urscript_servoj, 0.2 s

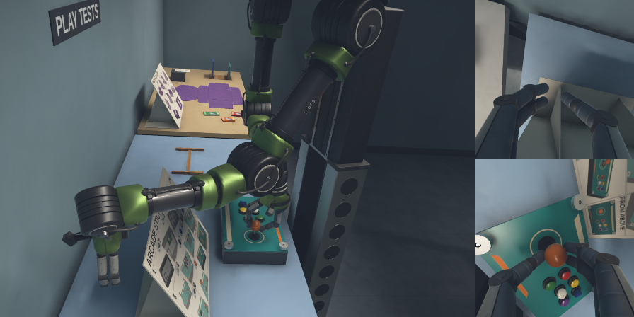R joints -77 -7 101 17 -89 106, 175 95 108, 33 -19 -93, 81 -45 38, 26, tips 0 -21 145, 12 21 147, -12 22 146. L joints 15 28 67 39 -107 78, 610 293 191, 0 0 -100, -8 -100 0, 18, tips 0 18 145, 12 -17 146, -12 -17 146. Torso joints 844. Base. Camera 577 943 820, -31 -83 -46, -95 31 8
servoj([-1.3414, -0.1260, 1.7559, 0.2964, -1.5471, 1.8523]) # right
rq_move(203) # right
set_thumb([0.000, -0.021, 0.145]) # right
set_index([0.012, 0.021, 0.147]) # right
set_middle([-0.012, 0.022, 0.146]) # right
servoj([0.2594, 0.4871, 1.1761, 0.6817, -1.8627, 1.3645]) # left
rq_move(218) # left
set_thumb([0.000, 0.018, 0.145]) # left
set_index([0.012, -0.017, 0.146]) # left
set_middle([-0.012, -0.017, 0.146]) # left
set_torso([0.844])
set_base([0.000, 0.000, 0.0000])

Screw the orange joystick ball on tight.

servoj([-1.3159, -0.0949, 1.7255, 0.1880, -1.3860, 2.4905]) # right
rq_move(232) # right
set_thumb([0.000, -0.012, 0.142]) # right
set_index([0.012, 0.013, 0.144]) # right
set_middle([-0.012, 0.014, 0.144]) # right
set_index([0.012, -0.018, 0.146]) # left
set_base([0.000, 0.000, 0.0005])
